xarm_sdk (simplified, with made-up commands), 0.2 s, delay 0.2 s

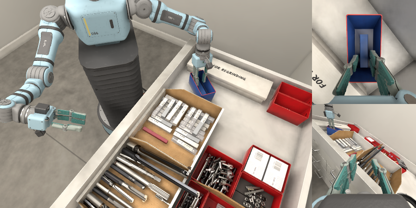R 589 -118 227, 25 92 -30, 91 -12 40, 42. L 374 435 67, 23 2 -97, 9 -100 0, 31. Camera 954 93 839, -53 10 -84, 21 98 -1
right.set_servo_cartesian([589.3, -118.0, 227.4, 126.2, -59.9, 132.3])
right.set_gripper_position(298)
left.set_servo_cartesian([373.7, 434.8, 66.9, 180.0, -13.5, 5.2])
left.set_gripper_position(222)

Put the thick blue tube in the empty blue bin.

right.set_servo_cartesian([589.0, -118.4, 227.6, 126.2, -59.9, 132.4])
left.set_servo_cartesian([386.0, 442.0, 140.8, 182.3, -22.2, 4.5])
left.set_gripper_position(421)
